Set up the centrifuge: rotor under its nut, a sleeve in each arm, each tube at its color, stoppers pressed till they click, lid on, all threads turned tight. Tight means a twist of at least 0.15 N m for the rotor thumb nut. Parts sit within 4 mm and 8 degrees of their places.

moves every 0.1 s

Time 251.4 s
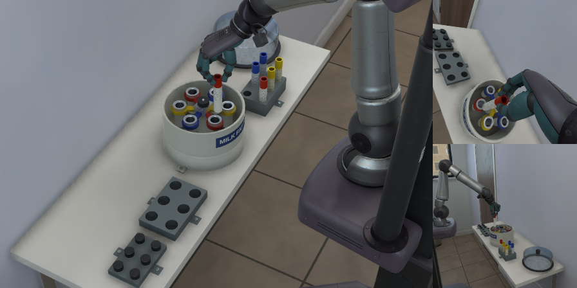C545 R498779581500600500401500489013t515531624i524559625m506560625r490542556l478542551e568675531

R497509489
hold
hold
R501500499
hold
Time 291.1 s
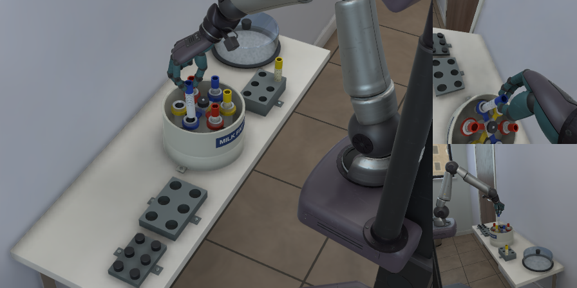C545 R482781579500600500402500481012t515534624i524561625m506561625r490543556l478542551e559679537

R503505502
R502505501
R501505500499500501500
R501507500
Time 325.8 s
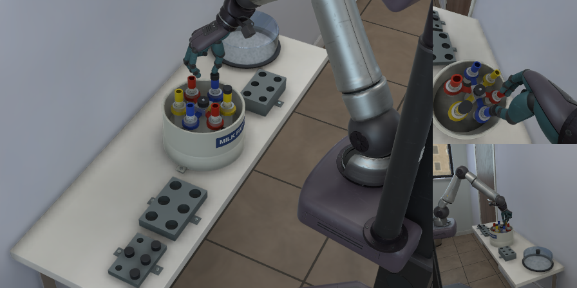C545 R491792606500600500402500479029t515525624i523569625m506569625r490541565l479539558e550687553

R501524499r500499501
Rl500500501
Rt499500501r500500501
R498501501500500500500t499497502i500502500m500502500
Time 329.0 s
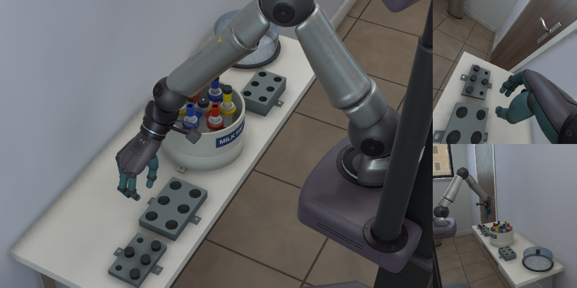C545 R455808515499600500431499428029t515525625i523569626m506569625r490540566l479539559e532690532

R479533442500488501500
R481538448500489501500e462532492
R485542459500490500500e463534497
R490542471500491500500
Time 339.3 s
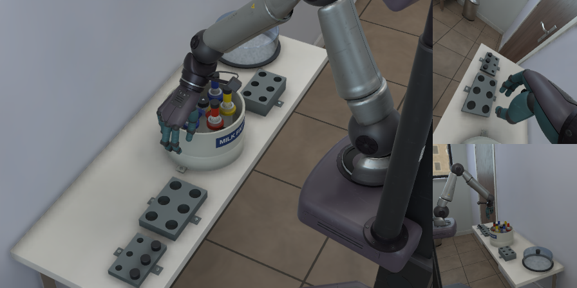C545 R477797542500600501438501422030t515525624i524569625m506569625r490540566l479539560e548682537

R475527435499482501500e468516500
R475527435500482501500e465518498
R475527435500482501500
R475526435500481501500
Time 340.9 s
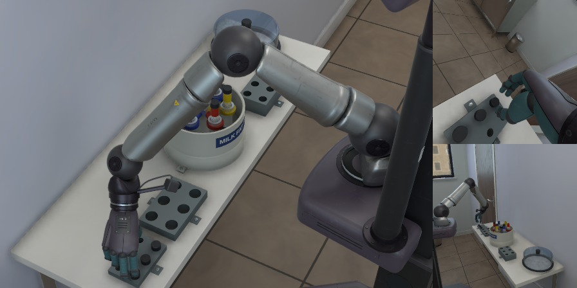C545 R452828481499600500496500400030t515525624i524569625m506569625r490540566l479539560e509712522

hold
hold
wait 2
R502503500
R502508500
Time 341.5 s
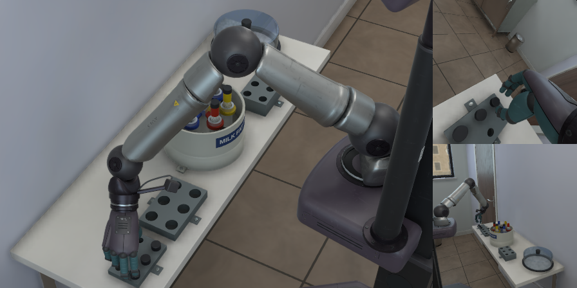C545 R452829481499600500496500400030t515525624i524569625m506569625r490540566l479539560e509713522

R502514500
R501516500
R501515500
R501512500t500505500i500495500m500495500
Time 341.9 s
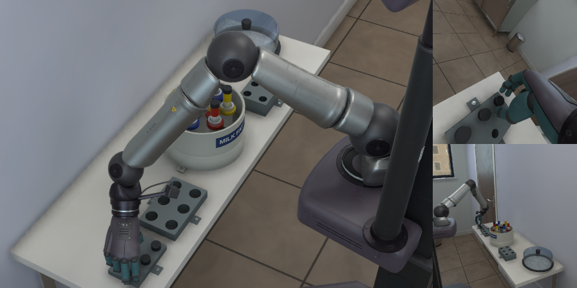C545 R452834481499600500496500400030t515525624i524569626m506569625r490540566l479539560e507716522

R501508500
R501505500t500505500i500494500m500495500
R502503500t500504500i500494500m500495500
Rt500504500i500494500m500495500
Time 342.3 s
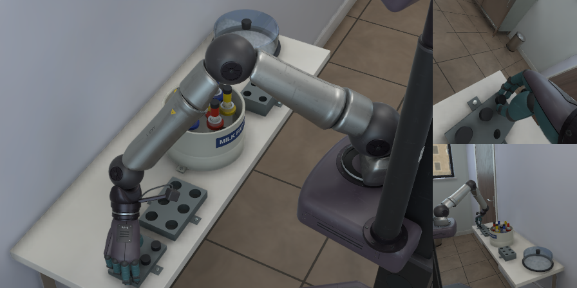C545 R452836481499600500496499400018t515530625i524563626m506562625r490540566l479539560e506717522

Rt500499500i499500500m500495500
R501501501t500504499i499497499m500499500
R501501501t501512497i499494498m500497498r500500498l500500498
Rt502518494i499491497m500495497r500500497l501500497
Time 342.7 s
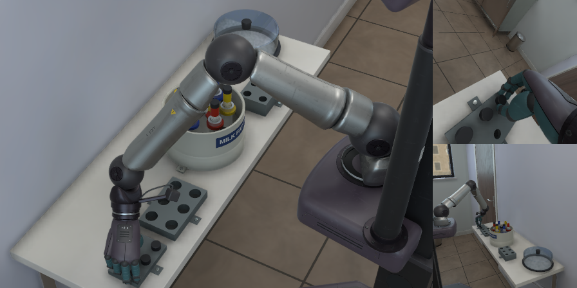C545 R452836481499600500496500400016t515530625i524562626m506561625r490540565l478539559e506717522

R501499500t502519494i498490497m500493497r500500497
R502492500r500500497l501501497
R502482502i498489497r500500497
R504466509500504500500r500500497l500500498
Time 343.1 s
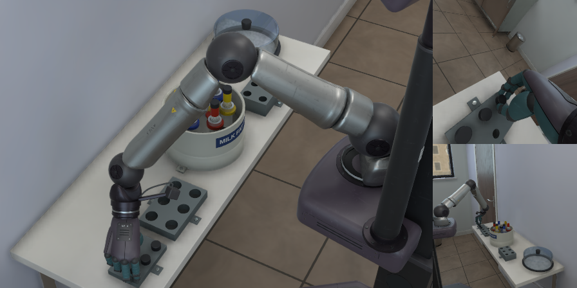C545 R452833481499600500496500400015t515531624i524562626m506561625r490540561l479540555e507716522

R506454518500508500500r500500497l500500498e523465509
R509449533500513500500
R512452545500515500500r500501497l500501498
R515460556500516500500
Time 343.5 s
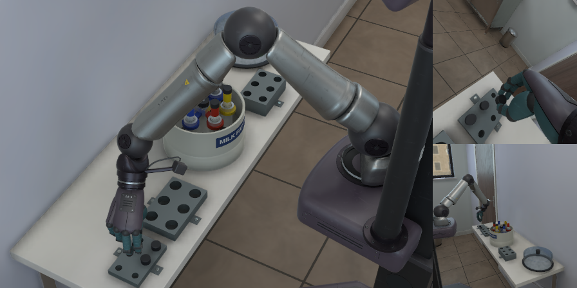C545 R455818491499600500483500401015t515531624i524562626m506561625r490541558l479541553e515704526

R516466562499516500500
R517471565499515500500r499501499l500501499
R517474567499515499500e530479524
R518477568500515499500e529481522
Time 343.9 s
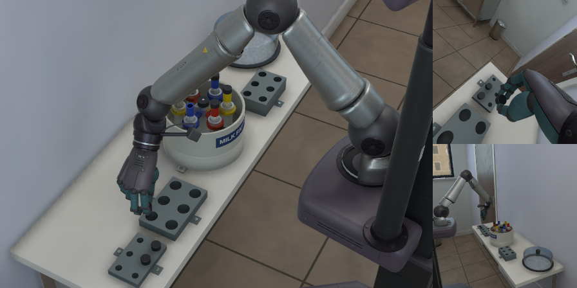C545 R460809511499600499467499406015t515531624i524562626m506561625r490542557l478542552e526695533

R518478568500516499500r500501499l500500499
R518478568500516500500
R518478568500516500500
R518478568500515500500
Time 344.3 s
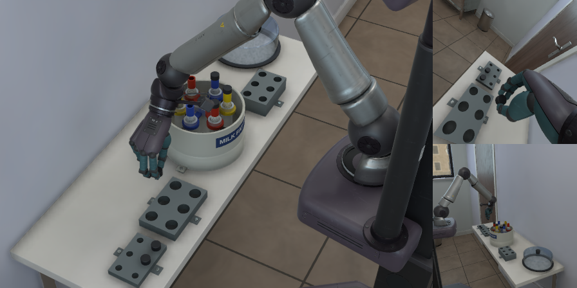C545 R465803532499600499451499413015t515531624i524562626m506561625r490542556l478542551e534690539

R517478569500515500500
R517478568500516500500
R517478568500516500500e518494514
R518478568500516499500e517495514
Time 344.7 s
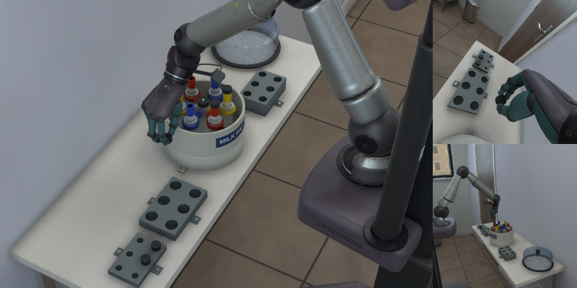C545 R470796553499600499437498422015t515531624i524562626m506561625r490542556l478542551e541687543

R518478569500516499500
R518478569500516499500
R518478569500515500500
R518479568500515500500
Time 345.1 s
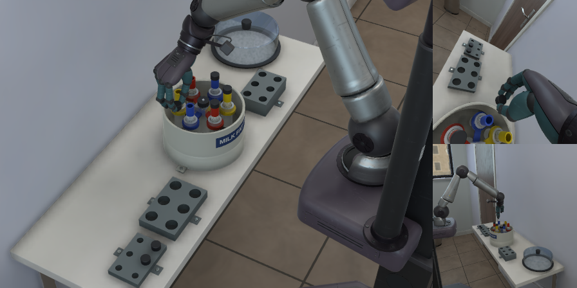C545 R475789575499600499425499434015t515531624i524562626m506561625r490542556l478542551e545686547

R518481568500515500500
R518486569500516500500
R517493568500516500500t503517495r500501500
R515505559501514500500
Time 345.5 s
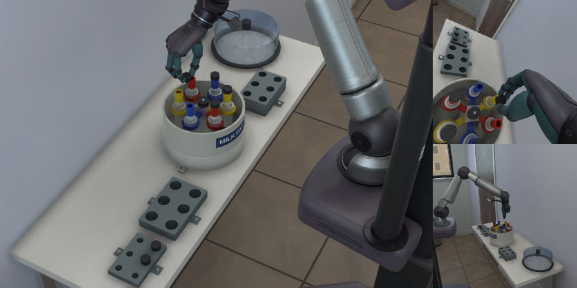C545 R480785597499600499415498448015t515531624i524562626m506560625r490543556l478542551e546688552

R512515546500512500500e498515524
R508520529501509500500
R505518516500506500500
R503512506
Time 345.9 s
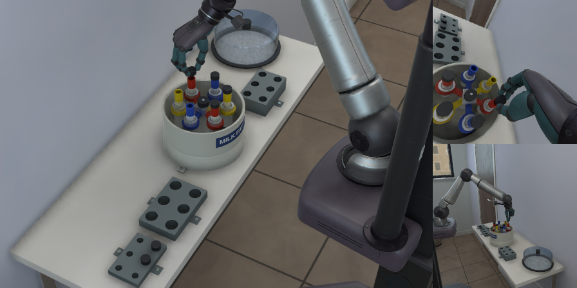C545 R482791606499600499410499456015t515531624i524562626m506560625r490543556l478542551e545692559

hold
R501502500
hold
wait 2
R499500500501500501500
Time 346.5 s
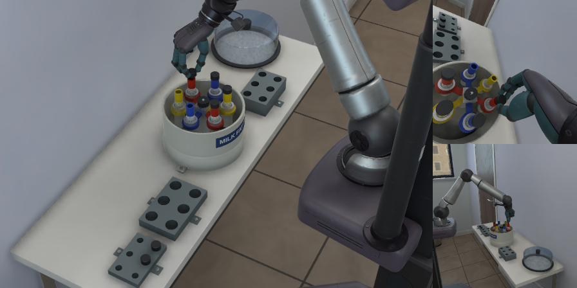C545 R482792607499600499410499457015t515531624i524562626m506560625r490543556l478542551e545693559

R498501500502500501500
R498502500
R499502499501500501500
R500504499
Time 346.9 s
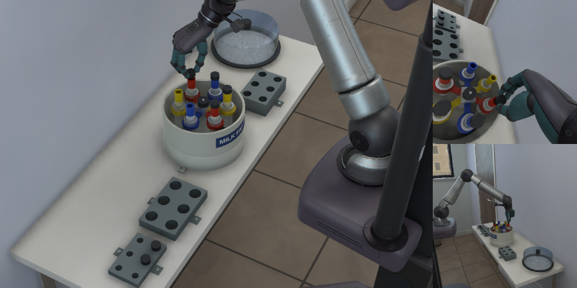C545 R481793607498600501410499457015t515531624i524562626m506560625r490543556l478542551e545693559

R501506499
R501508500
R501509500
hold
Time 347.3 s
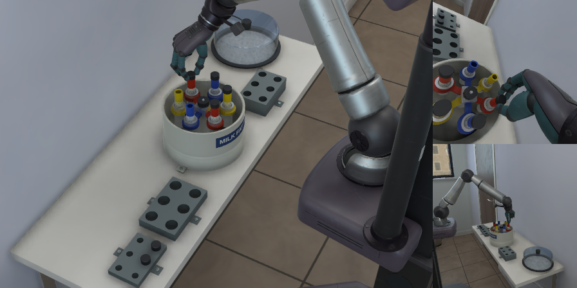C545 R481795607498600500410498457015t515531624i524562626m506560625r490543556l478542551e544694560

R501504499
hold
hold
R501503500t502513496i498492497m499495498
R501502500t501504499i499497499m500498499
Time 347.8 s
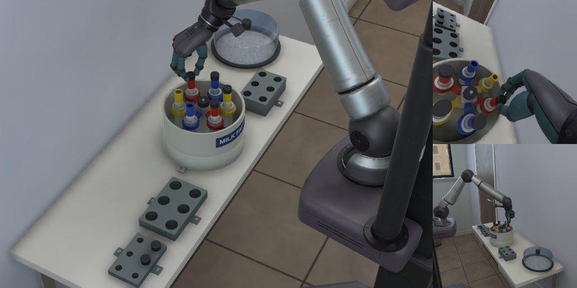C545 R481795607498600501410498457015t515531624i524562626m506560625r490543556l478542551e544694560

R501500500t500499500i500501500m500501500
R501497500t500497500i500503500m501504500
R501490499500500499500t500495500i500505500m500505500
R500483499499500499500t500494500i500508500m500508500r500498503l501499504
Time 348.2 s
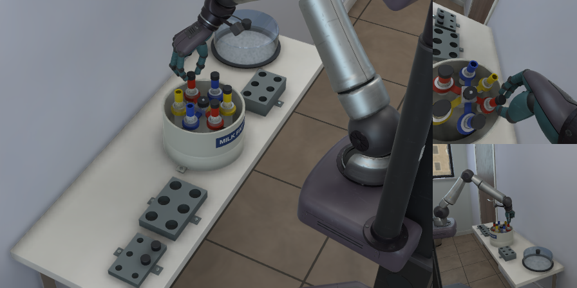C545 R481794607498600500410499457024t515526624i524566626m506565625r490543556l478541551e544694560

R493481495t500497500i500505500m500505500r500499503l500499503
R487486492499500499500i500501500r500498506l501498505
R485497491t500501500r500499504l500499503
R488507493l500500503
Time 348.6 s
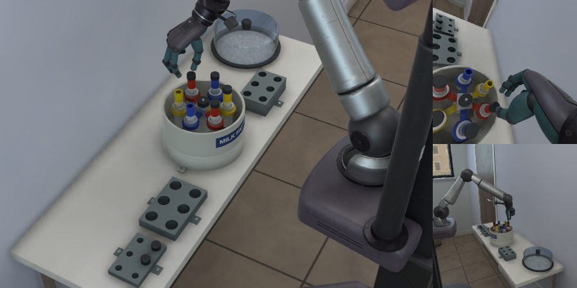C545 R478790605499600499410499457029t515525624i524569626m506569625r490541562l478539556e543693558

R493518496r500500502l500500503
R497523498r500500502l501500502
R501522498r500500502
R501521498r500500502l501500501
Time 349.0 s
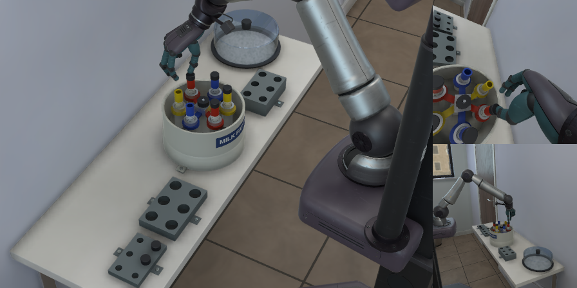C545 R476792605500600501410500457029t514525624i524569626m506569625r490541564l479539558e541694558

hold
Rt501500501
Rr500499501
Rt502500502
hold
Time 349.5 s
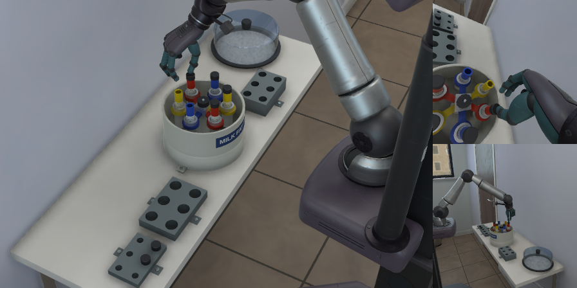C545 R476792605501600502410501457029t514525624i524569626m506569625r490540566l479539559e541694558

R501520498
R501522498t502500502
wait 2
Rt503500501
hold
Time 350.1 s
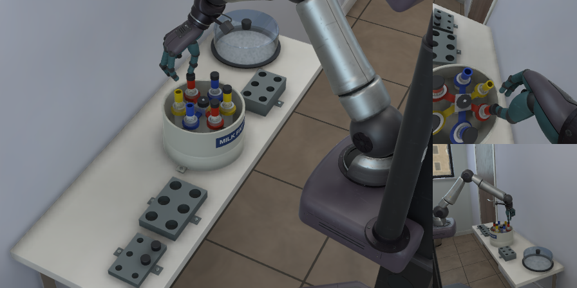C545 R476792604501600502410502457029t515525624i524569626m506569625r490540566l479539559e541694558

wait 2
R501517498
R501512498
R501505498
R501497498t501499501e507497504
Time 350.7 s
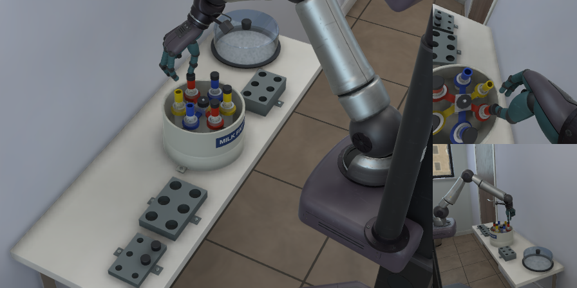C545 R476792604501600501410502457029t515525625i524569626m506569625r490540566l479539559e541694557

R502489498498499502500
R501482495499497502500
R500475482499493502500
R497476466500489502500t499501499
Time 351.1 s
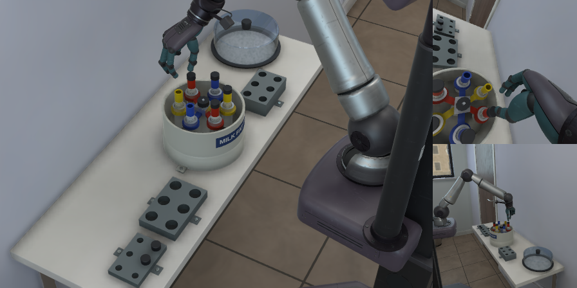C545 R476788603500600500411500454030t516524625i524569626m506569625r490540566l479539559e543692557

R493486448500485501500
R491500437500483500500
R490512431500482500500
R490520429500482500500
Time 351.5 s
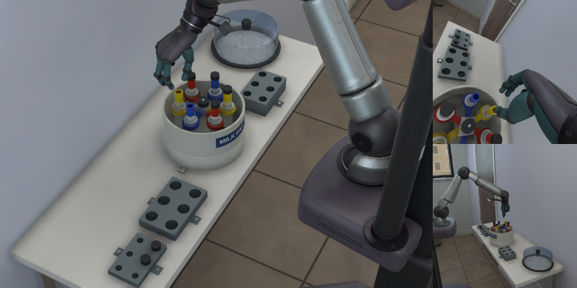C545 R473786586499600500420499440029t515525624i524569626m506569625r490540566l479539559e544688550

R490525429500481500500
R490527430500481500500e490502490
R490527431500481500500
R490527431500482500500
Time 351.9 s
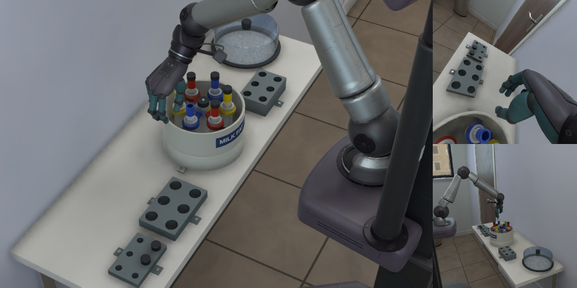C545 R470794564500600500434500425029t515525624i524569626m506569625r490540566l479539559e541688546

R490527431500482501500
R490527430499481500500
R490527431500481501500
R490527430500481500500
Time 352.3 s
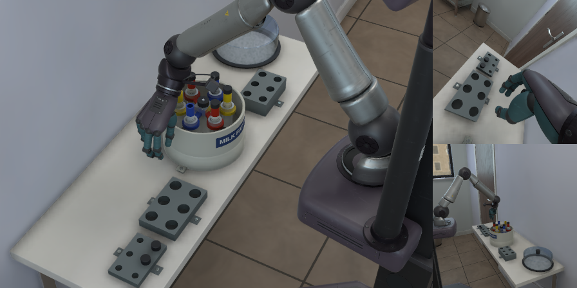C545 R466803542500600500450500413029t515525624i524569626m506569625r490540566l479539559e535691542

R490527431500482500500e475515489
R490527430500482500500
R490527432500482501500
R491528431500481501500
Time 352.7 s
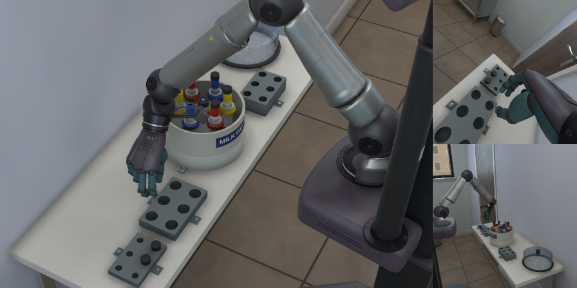C545 R462811521500600500468500405029t515525624i524569626m506569625r490540566l479539559e527695538

R491529432499481501500
R491530434500482500500
R492530442500484500500
R493529451500486500500
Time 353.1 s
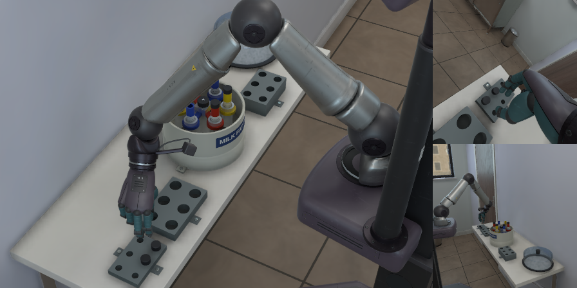C545 R459821500500600500488500401029t515525624i524569626m506569625r490540566l479539559e517703531

R496525466500489501500e479524489
R498519479499492501500
R499511490
hold
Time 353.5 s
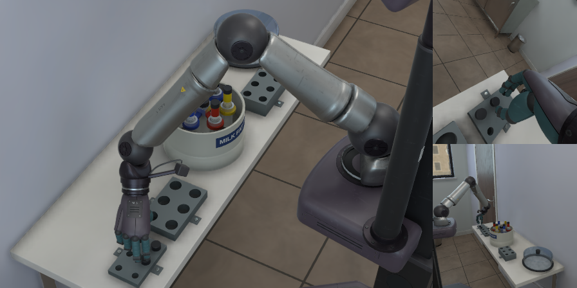C545 R458828491499600500498499400029t515525624i524569626m506569625r490540566l479539559e512709528

R501502499
hold
hold
hold
